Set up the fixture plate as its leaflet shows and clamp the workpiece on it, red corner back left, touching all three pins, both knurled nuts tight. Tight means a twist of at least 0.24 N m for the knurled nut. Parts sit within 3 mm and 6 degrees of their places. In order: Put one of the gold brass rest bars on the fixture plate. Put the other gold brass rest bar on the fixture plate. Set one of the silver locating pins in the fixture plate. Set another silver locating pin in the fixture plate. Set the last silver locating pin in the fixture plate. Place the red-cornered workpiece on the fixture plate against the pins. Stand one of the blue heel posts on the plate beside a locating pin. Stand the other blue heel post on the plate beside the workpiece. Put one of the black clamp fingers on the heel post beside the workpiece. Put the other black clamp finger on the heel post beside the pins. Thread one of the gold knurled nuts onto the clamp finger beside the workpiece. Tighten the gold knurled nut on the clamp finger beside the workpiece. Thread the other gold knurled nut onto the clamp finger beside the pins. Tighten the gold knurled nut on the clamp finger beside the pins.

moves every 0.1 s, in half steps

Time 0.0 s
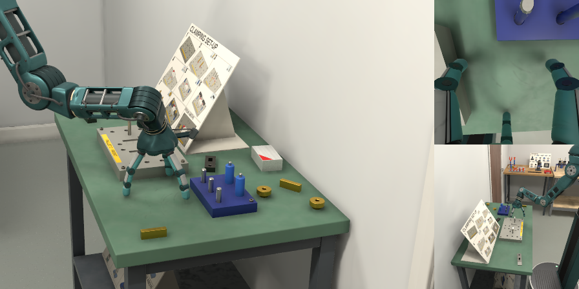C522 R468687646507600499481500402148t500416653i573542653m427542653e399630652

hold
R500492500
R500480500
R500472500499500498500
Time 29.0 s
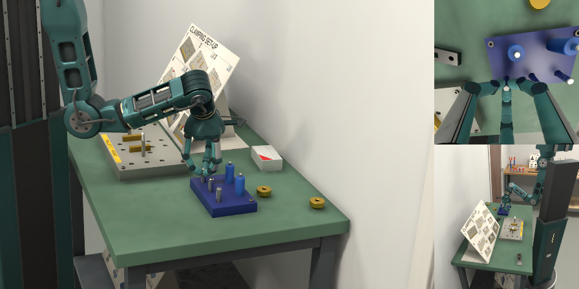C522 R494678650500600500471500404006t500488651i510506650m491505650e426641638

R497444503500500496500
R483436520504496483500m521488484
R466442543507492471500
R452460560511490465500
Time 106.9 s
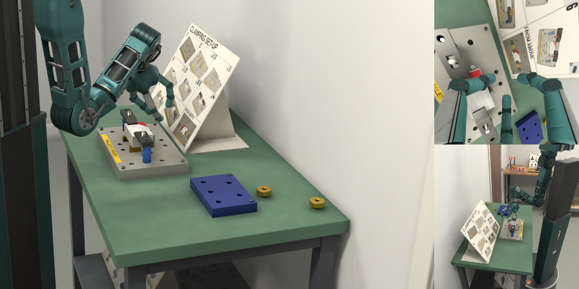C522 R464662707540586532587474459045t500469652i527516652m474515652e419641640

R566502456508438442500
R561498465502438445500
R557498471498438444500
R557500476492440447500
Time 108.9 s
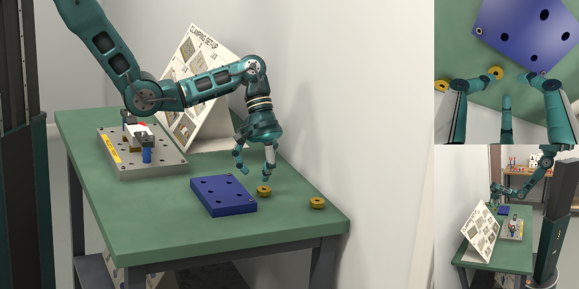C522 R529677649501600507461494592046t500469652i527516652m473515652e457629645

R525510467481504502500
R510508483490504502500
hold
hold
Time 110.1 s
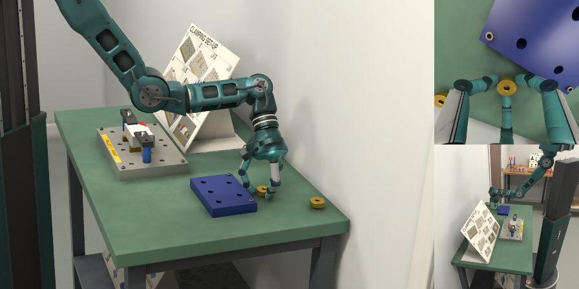C522 R532688646500600500462500593036t500474652i523513652m477513652e461627646

R500500500t500501500i499499500m501499500
R500500500t500504499i496498499m505497499
Rt500511496i487492494m513492494
Rt500519491i477487487m522487487
Rt500521490i474485485m525486485
Rm525486485
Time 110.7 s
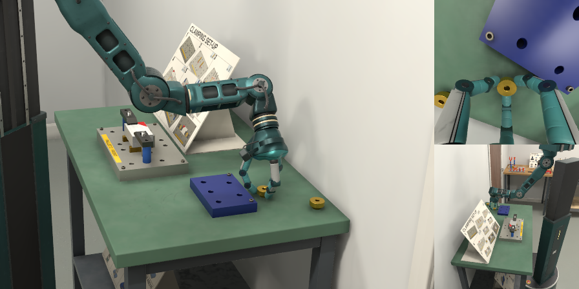C522 R532688646500600500462500593029t500477651i520512651m481511651e461627646

R500496500t500520490i475485485m525486485
R500490500i474485484m525485484
R500470500501490497500t500521490m526485484
R496450502500480496500t500521489m526485483
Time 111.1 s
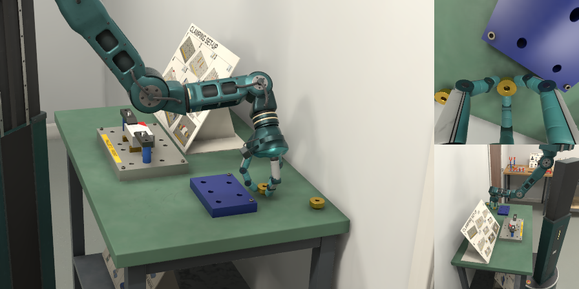C522 R532685646501600500460500591028t500478651i520512651m481511651e460628646

R490436502499472494500t500522489i473484483m527485483
R485432504499466494500
R477432508499462492500
R471436513499462492500
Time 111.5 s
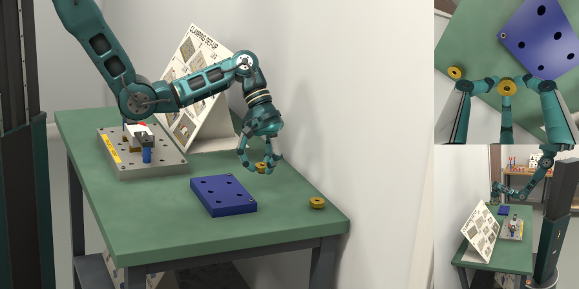C522 R529671647506600500439504579028t500478651i520512651m481511651e453632644

R460444519499462492500
R453452522499464492500
R446462526499464492500
R440472528499462492500
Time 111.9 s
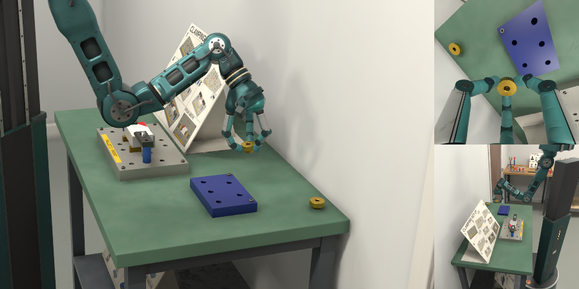C522 R519660652513599502420509559028t500478651i520512651m481511651e442636643

R436482528499462494500
R435490530498464494500
R433496531498464496500
R433500531497462499500
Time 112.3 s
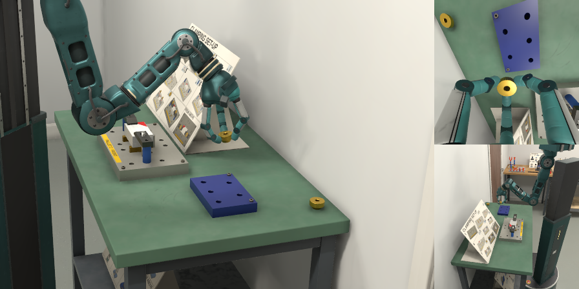C522 R505658658517599504407514534028t500478651i520512651m481511651e429640640

R435500530497462499500
R433500531496462502500
R433500531497462503500
R435500532496464506500
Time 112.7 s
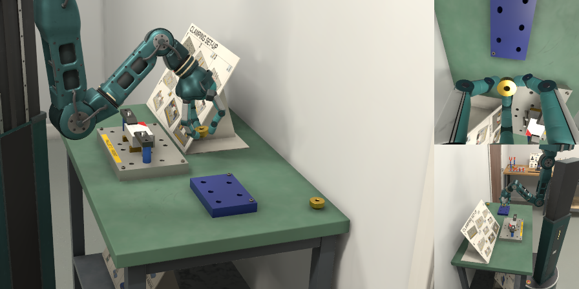C522 R490658665515599506401515506028t500478651i520512651m481511651e418641636

R437500531496464506500
R435500532494462507500
R435500530495462509500
R435500530497464508500
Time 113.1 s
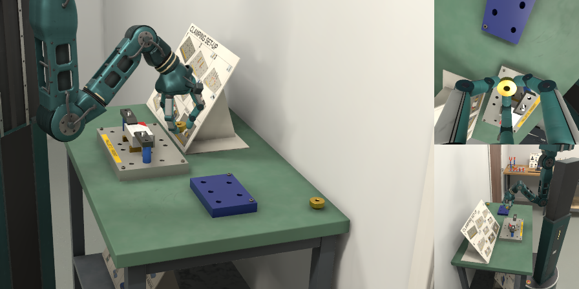C522 R476658672509599505403510478028t500478651i520512651m481511651e412642632

R435502530495464509500
R435502532494462507500
R437504531494462507500
R439508531496464506500
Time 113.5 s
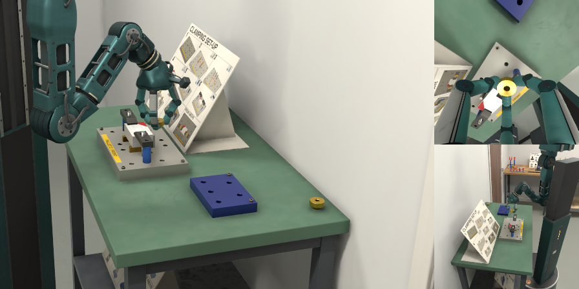C522 R462658679503600502413504451028t500478651i520512651m481511651e410641629

R451514523496472506500
R468520516498480505500
R483514507499490503500
hold
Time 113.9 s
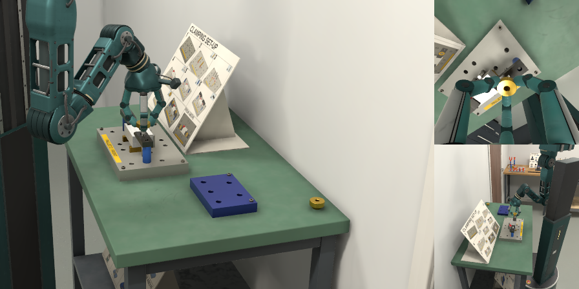C522 R454662683500600500421500438028t500478651i520512651m481511651e409641626

R500500500501500502500
hold
hold
R503500501
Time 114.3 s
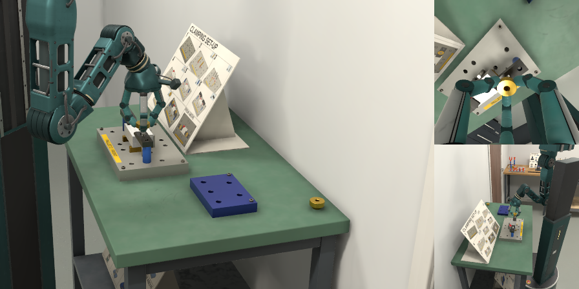C522 R454662683500600500421500438028t500478651i520512651m481511651e409641626

R503504501
R500506500
R500506500
R500508500
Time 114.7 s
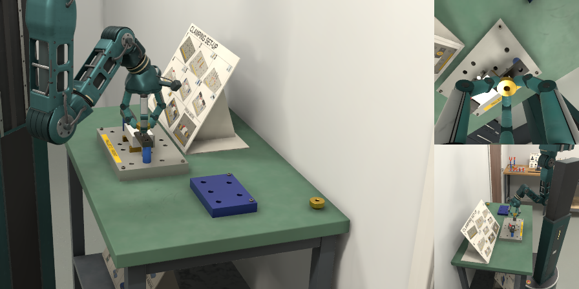C522 R454663683500600500421500438028t500478651i520512651m481511651e409641626

R500508500
hold
hold
R500500500500532500500
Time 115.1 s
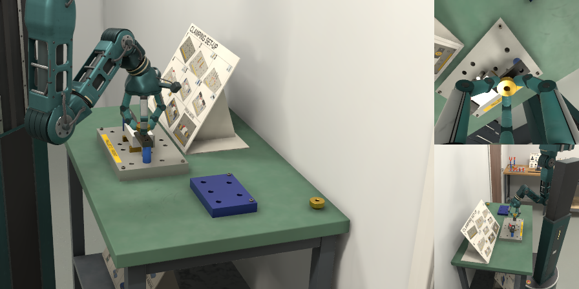C522 R454664683500600500421500438028t500478651i520511651m481511651e409641625

R500500500500564500500
R500502500500578500500
R500500500500578500500
R500500500498578501500
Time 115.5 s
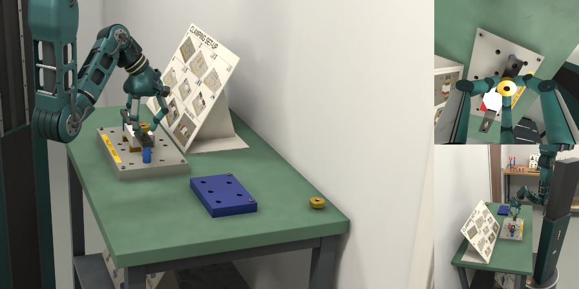C522 R454664683500600501401500486028t500478651i520511651m481511651e412641629

R500502500498572501500t500517492i479488488m521488488
R500502500500544500500t500506498i493496497m508496497
R500500500500516500500t500499500i501500500m499500500
Rt500499500
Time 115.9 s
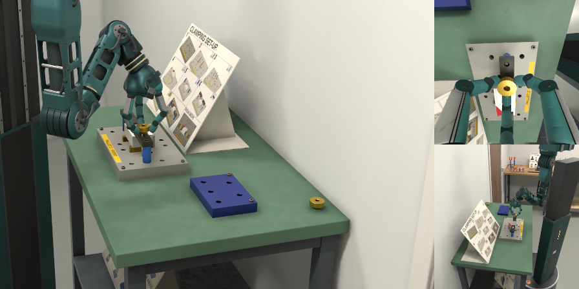C522 R454664683500600500402500521031t500477652i521512651m480512652e415642635

Rt500498500i501501500m499501500
Rt500498500i501501500m499501500
Rt500495500i504502500m496502500
Rt500495500i505503500m495503500
